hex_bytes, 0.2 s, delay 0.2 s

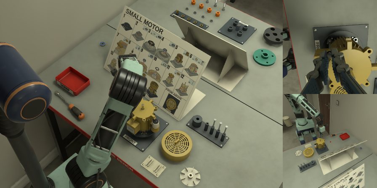R -40 1279 938, 1 100 0, 46 0 89, 9. Base. Camera 1458, 1 78 62, 100 -1 0

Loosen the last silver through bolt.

8008008007FA7FC286FFF800800800
